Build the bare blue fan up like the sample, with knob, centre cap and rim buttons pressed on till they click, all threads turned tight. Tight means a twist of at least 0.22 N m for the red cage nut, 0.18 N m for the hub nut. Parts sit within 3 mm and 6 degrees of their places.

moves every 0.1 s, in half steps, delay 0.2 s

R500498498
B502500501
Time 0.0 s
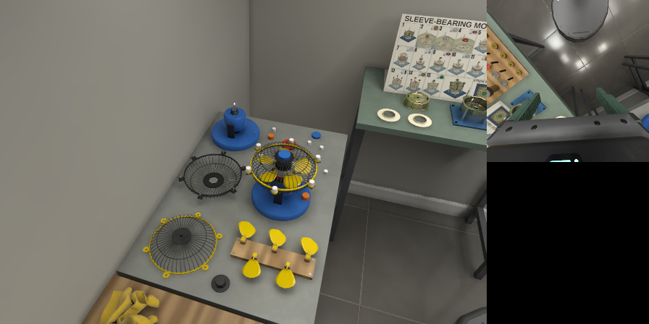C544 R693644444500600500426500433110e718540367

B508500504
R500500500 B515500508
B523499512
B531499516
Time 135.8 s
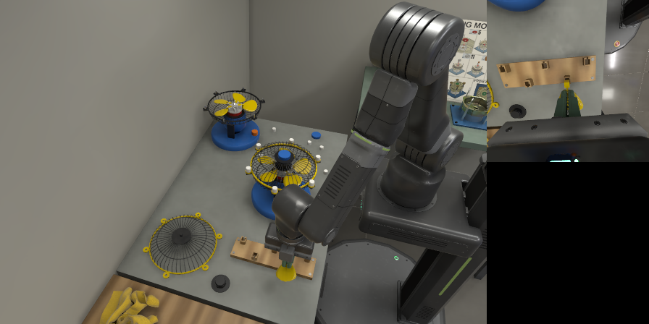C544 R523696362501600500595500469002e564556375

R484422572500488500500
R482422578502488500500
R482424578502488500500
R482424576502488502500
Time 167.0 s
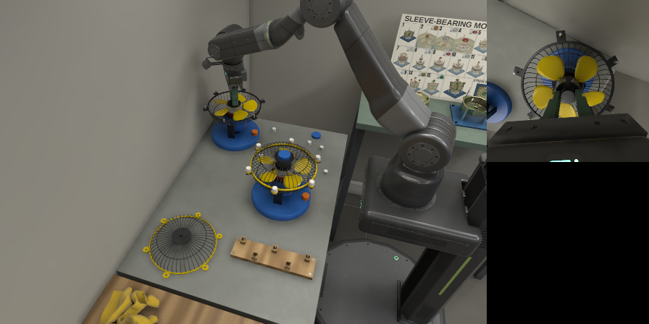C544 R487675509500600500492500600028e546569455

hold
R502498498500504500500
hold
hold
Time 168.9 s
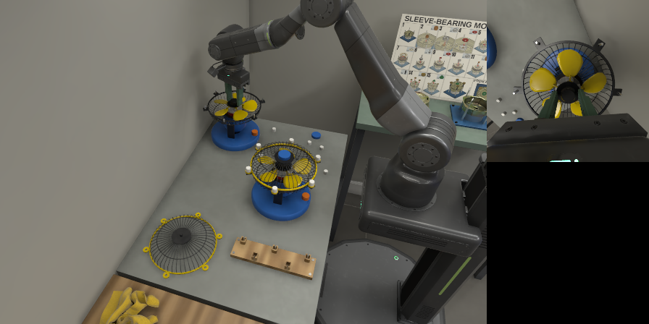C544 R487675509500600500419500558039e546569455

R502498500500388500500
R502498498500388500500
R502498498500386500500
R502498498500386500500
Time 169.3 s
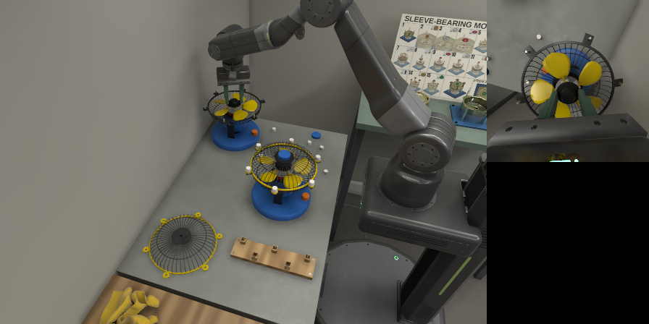C544 R487675509500600500405500469039e546569455

R502498498500386500500
R502498500502386500500
R502500500502386500500
R502498498500386500500
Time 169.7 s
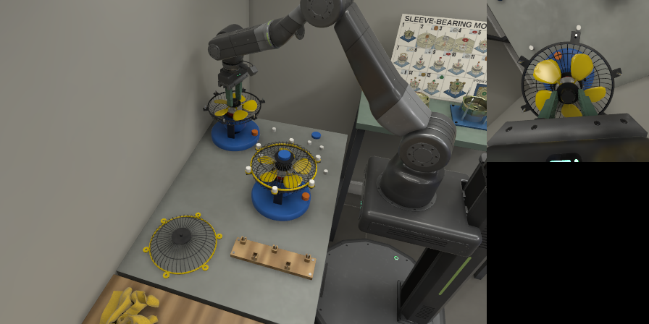C544 R487675509500600500450500413039e546569455

R502498498500386500500
R502498498500386500500
R502498498500386500500
R500498498500386500500
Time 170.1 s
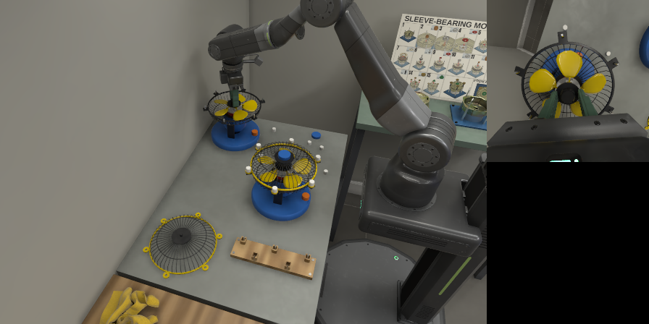C544 R487675509500600500541500409039e546569455

R500498500500386500500
R502498498500386500500
R502498498500386500500
R502498498502386502500
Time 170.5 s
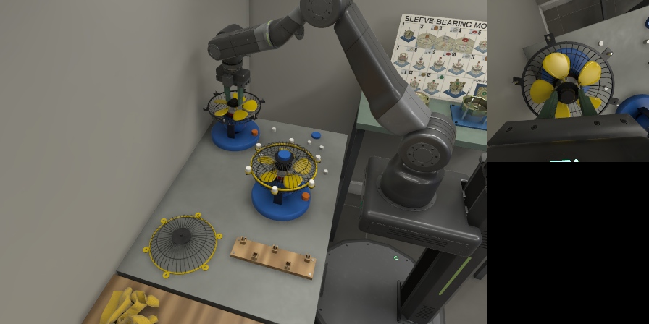C544 R487675509500600499591500460039e546569455

R502500500500388502500
R502498498500388500500
R502498498500394500500
R502498498500432500500
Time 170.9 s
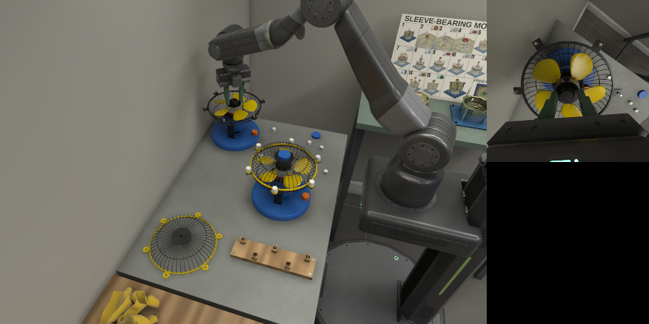C544 R487675509500600500587500549039e546569455

R502498500500474500500
hold
hold
R502498498500502500461
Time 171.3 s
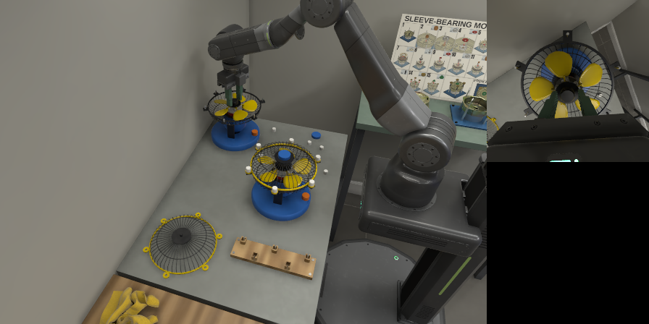C544 R487675509500600500568500574039e546569455

hold
hold
hold
hold
hold
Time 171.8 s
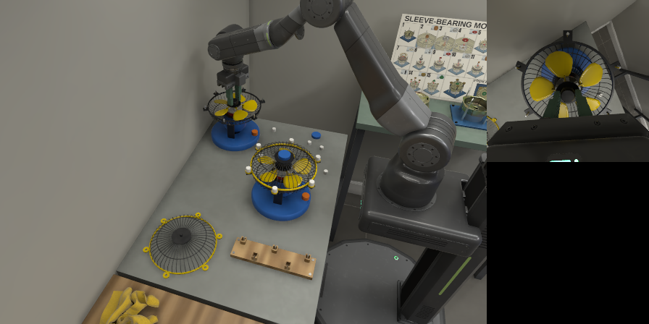C544 R487675508500600499568500573028e546569455

R502500500502546500500
R502500500502592500500
R502500500500612500500
R502500500500614500500
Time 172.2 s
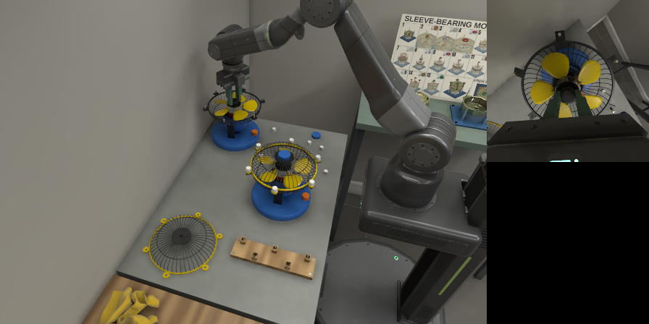C544 R487675508500600500588500547028e546569455

R502500500500614500500
R502500500500614500500
R504500500500614500500
R504500500500614500500
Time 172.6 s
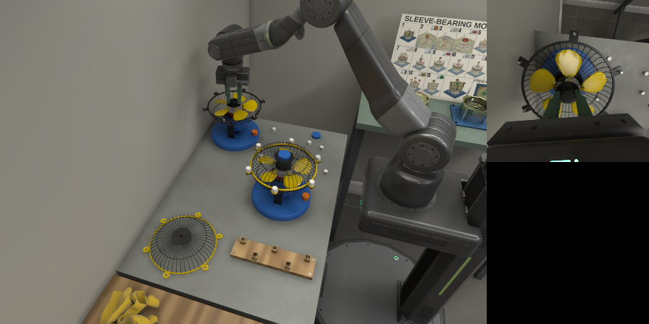C544 R487675508500600500594500466028e546569455

R504500500500614500500
R504500500500614500500
R504500500500614500500
R504500500500614500500
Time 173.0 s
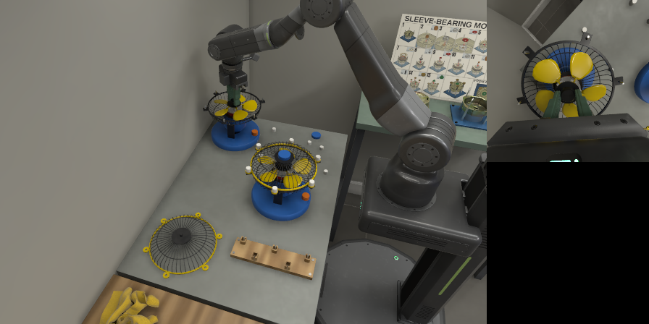C544 R487675509499600500538500408027e546569455

R506500499500614498500
R506500497500614498500
R506500497500614500500
R504500498500614500500
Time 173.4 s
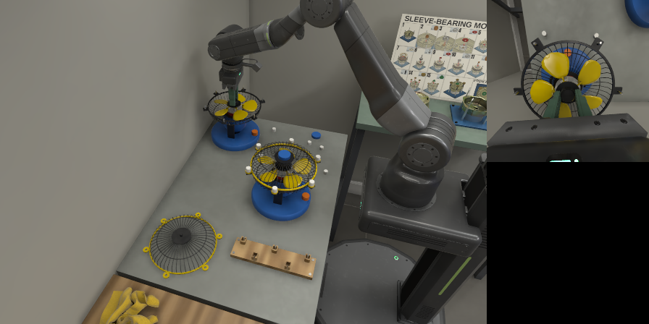C544 R487675509500600500457500410027e546569455

R504500498498614500500
R504498498498614500500
R504498498498614500500
R504498498498614500500
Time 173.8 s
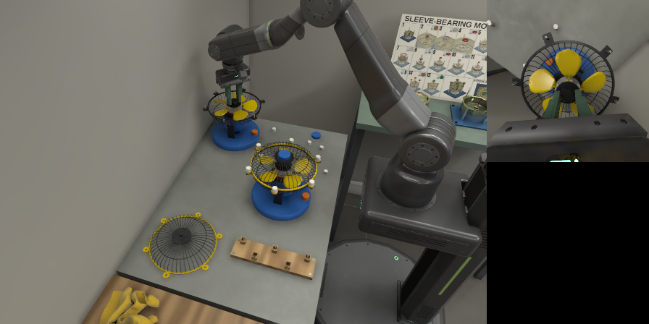C544 R487675509500600500404500472027e546569455

R504498498498614500500
R504498498500614500500
R504498498500614500500
R502498498500614500500
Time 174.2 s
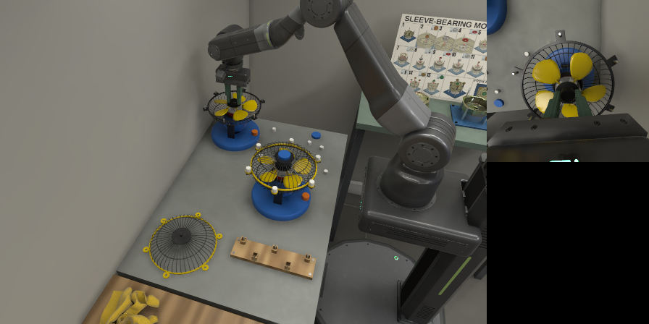C544 R487675509500600500410500543027e546569455

R502500498500614500500
R502500498500614500500
R502500498500614500500
R502500498500606500500
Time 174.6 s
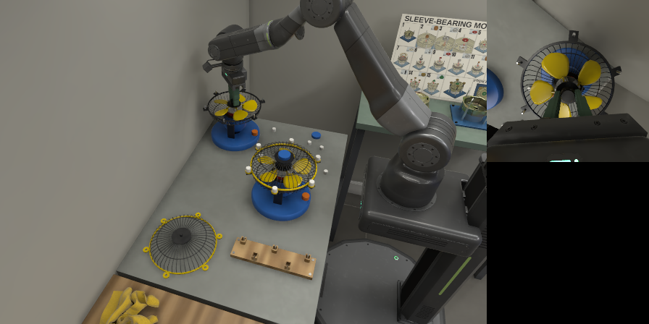C544 R487676509500600500482500598027e546569455

R502498498500566500500
R502498498500524500500
hold
hold
